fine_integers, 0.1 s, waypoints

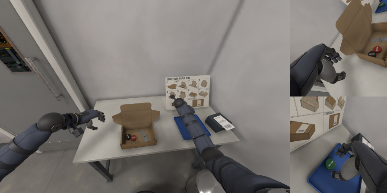R 590 -402 845, 2 -8 -100, 26 -96 8, 47, tips 15 15 124, 24 78 125, 6 78 125, -10 40 66, -21 39 60. L 492 202 985, 14 -10 -99, -80 57 -17, 36, tips 15 -21 124, 21 -72 125, 4 -72 125, -12 -73 121, -27 -75 109. Base. Camera 135 -12 1456, 76 -11 -64, -14 -99 0
59013,-40168,84543,30330,3945,98,4749,1462,1542,12448,2422,7784,12530,650,7796,12529,-999,3971,6609,-2123,3888,5957,49229,20246,98497,-13965,27175,-2315,3578,1470,-2137,12440,2070,-7206,12514,420,-7225,12539,-1215,-7255,12124,-2728,-7509,10917,0,0,0

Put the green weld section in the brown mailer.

59392,-40561,83890,30266,3805,186,4781,1475,1513,12447,2419,7788,12527,644,7730,12524,-1003,3981,6610,-2096,3879,5958,49209,20273,98539,-13866,27187,-2284,3613,1474,-2117,12444,2072,-7187,12511,419,-7219,12488,-1215,-7332,12218,-2735,-7505,10916,-1,4,-4
